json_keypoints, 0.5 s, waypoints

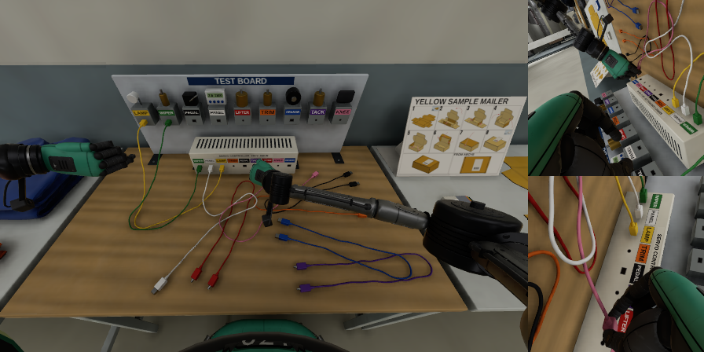R 567 -18 79, 68 -38 -63, 45 89 -5, 2, tips 14 35 124, 17 59 125, 7 45 63, -10 42 57, -22 42 51. L 488 366 244, 88 -29 -37, 33 94 6, 12, tips 16 -28 124, 15 -66 125, 7 -43 74, -10 -40 66, -22 -39 59. Base. Head 0 43. Camera 109 0 566, 69 0 -73, 0 -100 0
{"right": {"points": [486.2, 28.0, 154.2, 562.4, -27.5, 79.2, 572.3, -8.0, 78.0], "thumb": [13.7, 35.1, 123.7], "index": [16.6, 59.1, 125.0], "middle": [6.8, 44.9, 63.1], "ring": [-10.3, 41.5, 56.6], "little": [-21.8, 41.7, 51.1]}, "left": {"points": [381.8, 400.4, 289.1, 493.0, 380.9, 245.4, 482.3, 350.9, 243.3], "thumb": [15.5, -27.7, 124.0], "index": [15.3, -65.9, 125.5], "middle": [6.6, -43.4, 73.6], "ring": [-9.7, -40.1, 65.8], "little": [-21.6, -39.5, 59.2]}, "base": [0.0, 0.0, 0.000], "head": [0.000, 0.752]}

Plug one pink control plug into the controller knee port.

{"right": {"points": [442.6, -38.9, 174.8, 532.5, -58.0, 96.9, 534.3, -38.1, 96.7], "thumb": [21.3, 68.2, 107.6], "index": [22.1, 26.4, 107.2], "middle": [6.8, 44.9, 62.8], "ring": [-10.5, 41.7, 56.5], "little": [-21.4, 41.7, 50.9]}, "left": {"points": [382.1, 400.8, 289.0, 493.3, 381.4, 245.2, 482.6, 351.3, 243.2], "thumb": [15.7, -27.7, 124.0], "index": [15.6, -66.4, 124.8], "middle": [6.5, -43.5, 73.8], "ring": [-9.7, -40.0, 65.8], "little": [-21.3, -39.4, 59.0]}, "base": [0.0, 0.1, 0.000]}
